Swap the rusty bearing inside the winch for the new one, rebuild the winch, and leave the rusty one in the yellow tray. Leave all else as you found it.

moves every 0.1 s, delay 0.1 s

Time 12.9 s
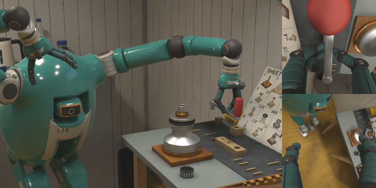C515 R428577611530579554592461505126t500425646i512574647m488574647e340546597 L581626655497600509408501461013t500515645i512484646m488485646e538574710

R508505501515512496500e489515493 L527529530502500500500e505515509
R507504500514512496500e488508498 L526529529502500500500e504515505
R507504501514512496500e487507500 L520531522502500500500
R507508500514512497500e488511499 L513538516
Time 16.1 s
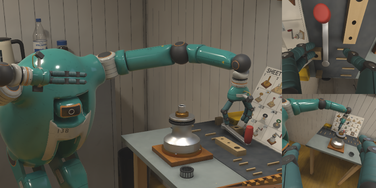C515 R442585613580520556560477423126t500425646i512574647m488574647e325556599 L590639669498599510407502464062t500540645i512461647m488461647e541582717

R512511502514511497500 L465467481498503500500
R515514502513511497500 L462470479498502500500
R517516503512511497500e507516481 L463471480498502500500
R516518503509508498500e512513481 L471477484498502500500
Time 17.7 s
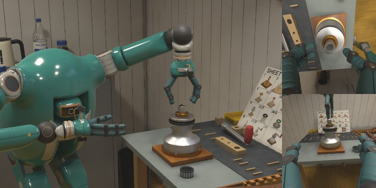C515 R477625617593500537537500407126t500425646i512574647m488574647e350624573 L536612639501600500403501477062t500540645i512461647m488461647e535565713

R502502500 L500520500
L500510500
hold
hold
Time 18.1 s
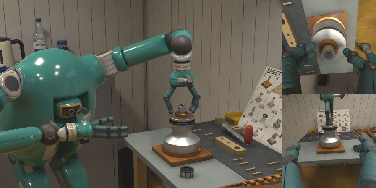C515 R478626617593500537537500407126t500425646i512574647m488574647e352626573 L535619639500600500403500477062t500540645i512461647m488461647e536568713

L500504501t500497500i500503500m500503500
L500507501t500495500i500505500m500505500
L500505500t500499500i500501500m500501500
Lt500492499i500506499m500506499
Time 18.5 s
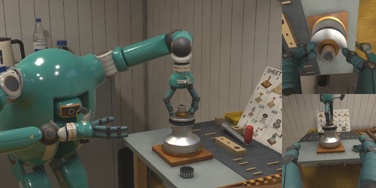C515 R478626617593500537537500407126t500425646i512574647m488574647e352626573 L535621639500600500403500477057t500537645i512464647m488463647e537568713

L500500500t500498500i500502500m500502500
Lt500491499i500507499m500507499
Lt500497501i500503501m500503501
Lt500496500i500504500m500505500
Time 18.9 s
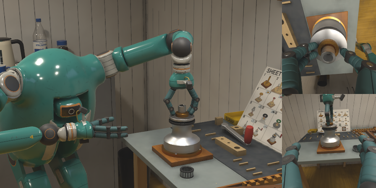C515 R478626617593500537537500407126t500425646i512574647m488574647e352626573 L535621639500600500403500477047t500532645i512468646m488468646e537568713

Lt500496501i500504501m500504501
Lt500495500i500505500m500505500
Lt500501500i500499500m500505500
Lt500494499i500505499m500505499
Lt500481494i500515496m500514496
Lt500469487i500524492m500522492
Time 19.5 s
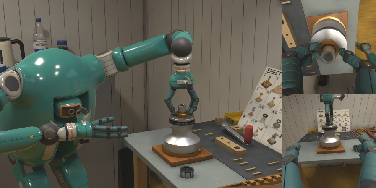C515 R478626617593500537537500407126t500425646i512574647m488574647e352626573 L535621639500600500403500477041t500529646i512470647m488472647e537568713

Lt500467485i500526491m500525491
Lt500467485i500527491m500526491
hold
Lt500468486
hold
L500500500500499500500
L500500500500489500500
L500499499500477500500
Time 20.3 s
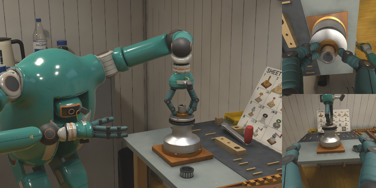C515 R478626617593500537537500407126t500425646i512574647m488574647e352626573 L535621639500600500403500476038t500527645i512471646m488473646e537568713

L501499499499467500500
L501500499499460500500
L501500500500456500500e498495500
L501499500500455500500
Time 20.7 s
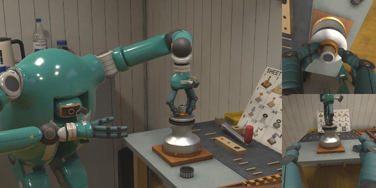C515 R478626617593500537537500407126t500425646i512574647m488574647e352626573 L535621639500600500424500435038t500527645i512472646m488473646e537568713

L501499500500455499500
L501500500500456499500e498495500
L501500500500456499500
L501500500499457500500
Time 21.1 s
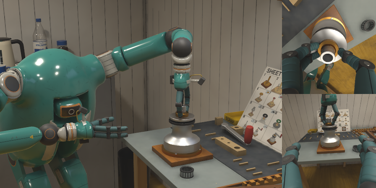C515 R478626617593500537537500407126t500425646i512574647m488574647e352626573 L535621638500600500481500402038t500527645i512472646m488473646e536566713

L501500501499463500500
L501500501500471500500e498494500
L501500501500484500500
L501500501500495500500
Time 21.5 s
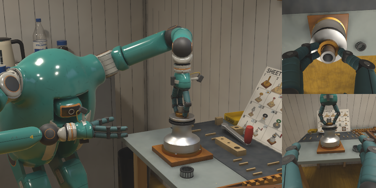C515 R478626617593500537537500407126t500425646i512574647m488574647e352626573 L536621638500600500535500406038t500527645i512472646m488473646e535564713

hold
hold
Rt500504500i500496500m500496500 Lt500475490i500520494m500520494
Rt500512500i500488500m500488500 L500500502t500491498i500507499m500507499
Lt500501500i500499500m500499500
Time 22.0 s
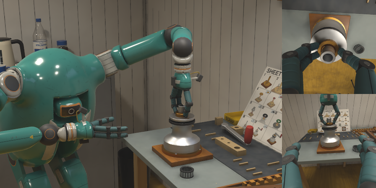C515 R478626617593500537537500407126t500426646i512573647m488573647e352626573 L536621638500600500540500408038t500527645i512472646m488473646e535563713

Rt500505500i500501500m500501500 L500500502t500502500i500498500m500498500
Rt500504501i500498501m500498501 L499500503t500502500i500497500m500496500
Rt500500499i500497500m500497500 L499500504t500503500i500496500m500495500
Rt500501499i500497499m500497499 L497500507t500511500i500488500m500488500
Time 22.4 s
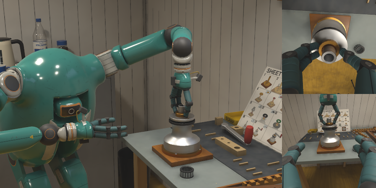C515 R478626617593500537537500407114t500436646i512567647m488567647e352626573 L535621639500600500539500408044t500532645i512470646m488471646e535563714

Rt500501499i500498499m500498499 L495501510t500521499i500481500m500481500
Rt500502501 L495501512t500525498i500481500m500480500
Rt500510502i500494501m500494501 L497501513t500522498
Rt500501500i500498500m500498500 L506500519500500500500t500508500i500493500
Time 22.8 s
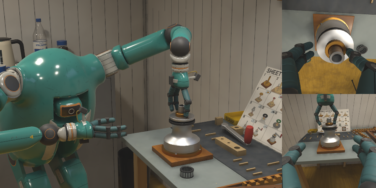C515 R478626617593500537537500407107t500438646i512562647m488562647e352626573 L534621643500600500539500408080t500551645i512454647m488454647e535563718

Rt500507501i500493501m500493501 L513499526t500497501
Rt500496499i500501500m500501500 L506500529t500493501
Ri500502499m500502499 L493500528t500491501
L477500519t500490501
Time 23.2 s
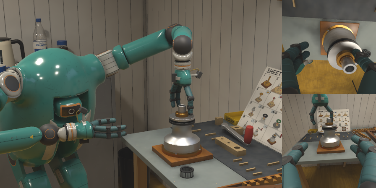C515 R478626617593500537537500407097t500443647i512557647m488557647e352625573 L537621653500600499540499408097t500561644i512447647m488448647e536564728

R499500500 L465499506t500490501
Ri500501500m500501500 L464500487e497491486
L474500474e497491472
L491500470t500503501
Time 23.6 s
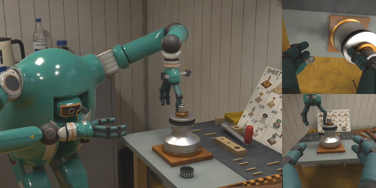C515 R478626618593500537537500407104t500439646i512560646m488560646e352626573 L526621656500600500540499408084t500548645i512447647m488447647e535563731

L507500472t500505500
L522500483t500507500
L532500496t500507500
L535500512t500504500
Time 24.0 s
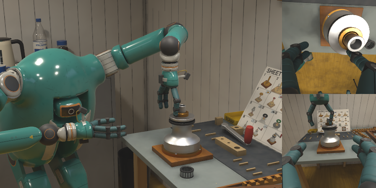C515 R477626617593500537537500407105t500439646i512561647m488561647e352626573 L526621645499600500538500408087t500552646i512447647m488447647e535562720

L528500525t500498500
L511500530t500494500
L492500529t500492500
L476499519t500491501
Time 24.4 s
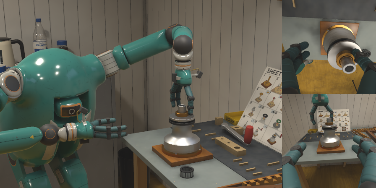C515 R478626617593500537537500407105t500439646i512561647m488561647e352626573 L537621653500600500540500408096t500561645i512447647m488447647e536564728

L466499506t500491501
L463500488e497491486
L473500475t500501500
L491500470t500504500
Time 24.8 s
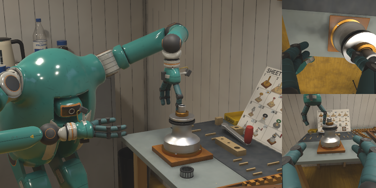C515 R478626618593500537537500407105t500439646i512561647m488561647e352626573 L526621656500600500541499409084t500548646i512447647m488447647e535563731

L508501473t500505500
L523500484t500507500
L532500496t500507500
L534501512t500504499
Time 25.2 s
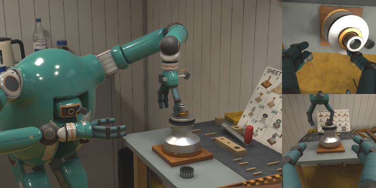C515 R477626617593500537537500407105t500439646i512561647m488561647e352626573 L526620645499600500538500408088t500553646i512447647m488447647e535562720

L527501525t500498500
L511500530t500495500
L493499529t500492501
L477499520t500491501
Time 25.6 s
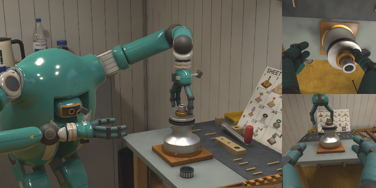C515 R478626617593500537537500407105t500439646i512561647m488561647e352626573 L537621653500600500540500408097t500561644i512447647m488447647e536564728

L465499507t500491501e497493505
L462500489t500494501
L472501475
L491500470t500503500
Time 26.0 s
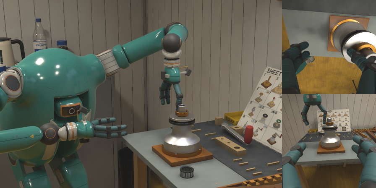C515 R478626618593500537537500407105t500439646i512561647m488561647e352626573 L526620656500600500541499409084t500548646i512447647m488447647e535562731

L508500473t500505500
L522500484t500507500
L532500496t500507499
L535501512t500504499
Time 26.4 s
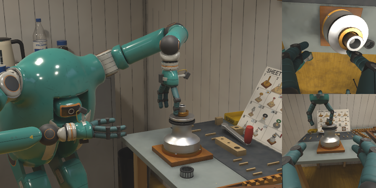C515 R477626617593500537537500407105t500439646i512561647m488561647e352626573 L526620645499600500538500408087t500552646i512447647m488447647e535562720

L528501525
L511500531t500495501
R500500501 L493499530t500493501e498497528
R505502502 L476499520t500492501
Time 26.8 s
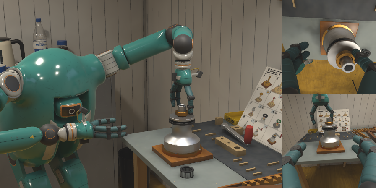C515 R478626617593500537537500407105t500439646i512561647m488561647e352626573 L537620653500600500540500408096t500561644i512447647m488447647e536564728

R512505505 L465499507t500491501
R521509507 L463500488
R528512508500501500500 L473501475
R533513510 L491501470t500504500
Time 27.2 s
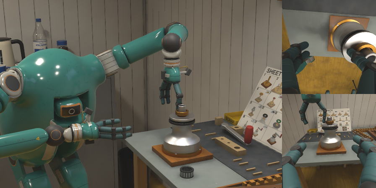C515 R483628620593500537537500407105t500439646i512561647m488561647e358631574 L526620656500600500541499409083t500548646i512447647m488447647e535562731

R535513512 L508500473t500506500
R534513513 L522500484t500506500
R533513513 L531500496t500507500
R533511512 L534500512t500504500
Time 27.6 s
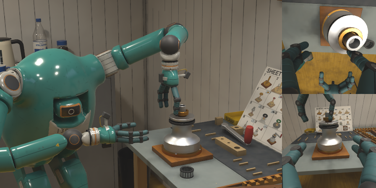C515 R498633624593500537537500407105t500439646i512561647m488561647e373643578 L526620645499600500538500408088t500552646i512447647m488447647e535562720

R532508512 L528500525t500499500e502501524
R529505512 L511500531t500495500
R526503511 L492500530t500493500
R525502510 L477500520t500492501
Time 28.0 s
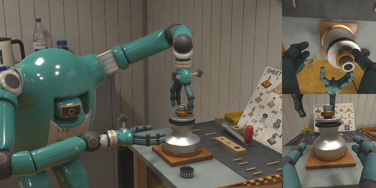C515 R512637630593500537537500407105t500439646i512561647m488561647e388648583 L537620652500600500540500408096t500561645i512447647m488447647e536563728

R524501509 L466499506t500494501
R523500508 L465499488t500498500
R523500507 L475500476t500503500
R524500508 L492500471t500505500
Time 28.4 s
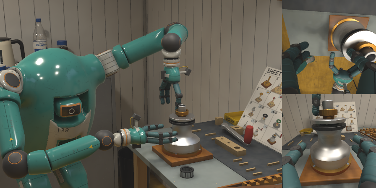C515 R523638635593500537537500407105t500439646i512561647m488561647e399649588 L526619656500600500540500408083t500548646i512447647m488447647e536563730

R524500508 L508500473t500507500e497496475
R520500507 L522500484
R514500505 L529500496t500504499
R508501504 L521501502
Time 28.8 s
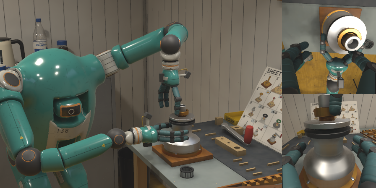C515 R532638638593500536536501407105t500439646i512561647m488561647e408648592 L527619645500600500539500408091t500556646i512447647m488447647e535562720

L508501503
L501500502t500497501
Lt500496501
Lt500494501
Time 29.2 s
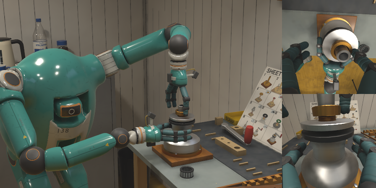C515 R535638639593500536536501407105t500439646i512561647m488561647e410648593 L533620645500600500539500408094t500559645i512447647m488447647e535563720

hold
L501499499t500496501i500508500m500509500
L502499495t500497500i500511500m500512500
L503499491t500498500i500511500m500512500
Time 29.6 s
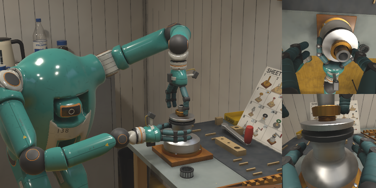C515 R535638639593500536536501407105t500439646i512561647m488561647e410648593 L533619645500600500539500408092t500557645i512448647m488448647e535563720

L505499488i500512500m500512500
L506499487i500512500m500510500
L505499489t500494501i500502500m500502500
L503499493t500494500i500502500m500502500
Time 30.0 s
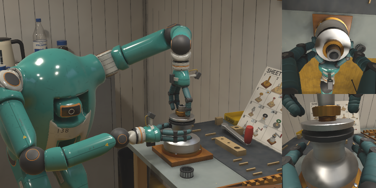C515 R535638639593500536536501407105t500439646i512561647m488561647e410648593 L535619640500600500539500408076t500555645i512462647m488463647e535563715

Lt500487500i500503500m500503500
Lt500486500
Lt500487500
Lt500497500
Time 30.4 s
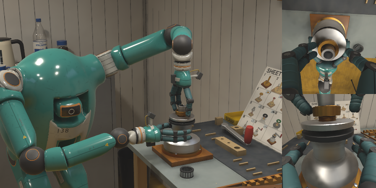C515 R535638639593500536536501407105t500439646i512561647m488561647e410648593 L536619638500600500539500408061t500544646i512466647m488466647e535563713

Lt500497499i500506499m500506499
Lt500495500i500505500m500505500
Lt500495500i500505500m500505500
Lt500495500i500505500m500504500
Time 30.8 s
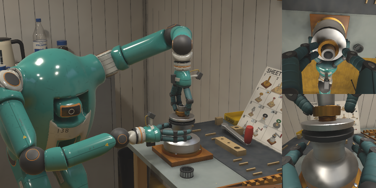C515 R535638639593500536536501407105t500439646i512561647m488561647e410648593 L536619638500600500539500408050t500537645i512470646m488470646e535563713

Lt500495500i500500499m500501500
Lt500495500i500499500m500499500
Lt500495500i500499500m500499500
Lt500499500i500501500m500501500
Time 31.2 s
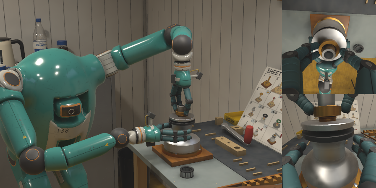C515 R535638639593500536536501407105t500439646i512561647m488561647e410648593 L536619638500600500539500408043t500531646i512471647m488471647e535563713

Lt500495499i500506499m500507499
Lt500490498i500511498m500511498
Lt500488496i500512497m500512497
Lt500486496i500512497m500512497
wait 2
R501499500t500505500i500495500m500495500 L500500500500488500500
R502498501 L501500500500475500500
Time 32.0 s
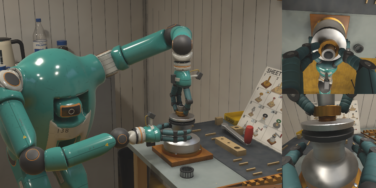C515 R535638639593500536536501407105t500439646i512561647m488561647e410648593 L536619638500600500541500409039t500529645i512473646m488473646e535563713

Ri500495500m500495500 L501500500500464499500
Ri500495500m500495500 L500500500500458499500e497493500
Rt500501500i500495500m500495500 L500500500500462500500
Rt500502500i500495500m500495500 L501498500500470500500
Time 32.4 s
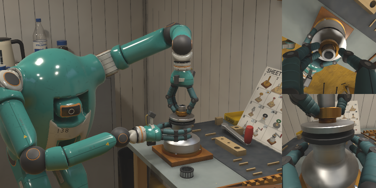C515 R535637639593500536536500407094t500443646i512554647m488554647e411648593 L536619638500600500583500444039t500529645i512473646m488473646e534561713

Rt500503500i500495500m500495500 L501492501500483500500
Rt500503500i500495500m500495500 L500484501
Rt500504500i500495500m500495500 L500473501500499500500
Rt500504500i500495500m500495500 L502465504
